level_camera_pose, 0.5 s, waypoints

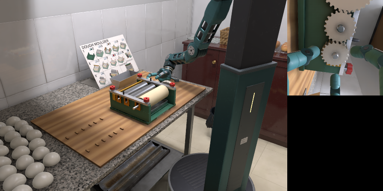R 53 548 1300, -62 1 -79, -28 -94 21, 59, tips 0 -38 152, 32 19 153, -33 19 152. Base. Camera 644, -1 44 90, 100 1 0
R513637575438501421472406521059t500500500i500500500m500500500 B500500500

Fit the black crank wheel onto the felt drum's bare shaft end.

R514635577426495433470413539094t500480500i517510500m483510500
